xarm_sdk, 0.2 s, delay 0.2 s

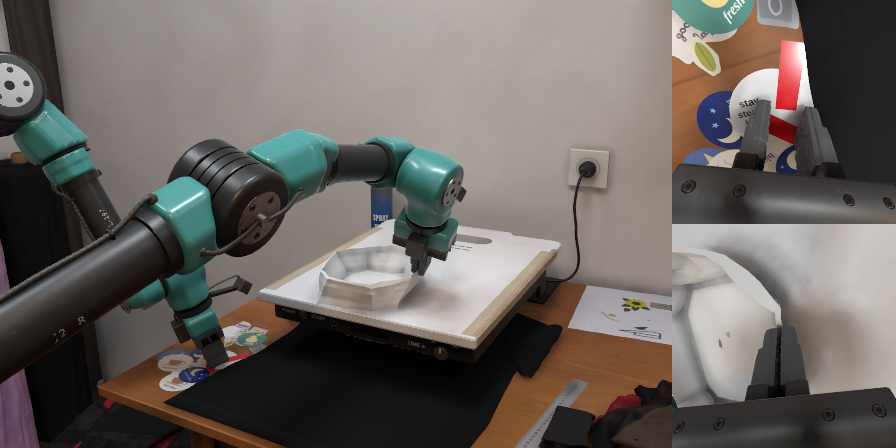R 902 -181 193, 33 33 -88, 31 -92 -23, 2. L 657 107 18, 26 -11 -96, -40 -92 0, 26. Camera -8 -841 602, 70 66 -29, 68 -73 -3
right.set_servo_cartesian([902.2, -180.7, 192.8, -165.5, -23.9, 12.8])
right.set_gripper_position(15)
left.set_servo_cartesian([657.1, 106.8, 18.0, -179.9, -16.6, -23.5])
left.set_gripper_position(232)

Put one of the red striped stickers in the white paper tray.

right.set_servo_cartesian([902.5, -180.6, 192.5, -165.5, -24.0, 12.7])
right.set_gripper_position(39)
left.set_servo_cartesian([657.2, 107.0, 5.9, -180.0, -16.3, -23.5])
left.set_gripper_position(78)
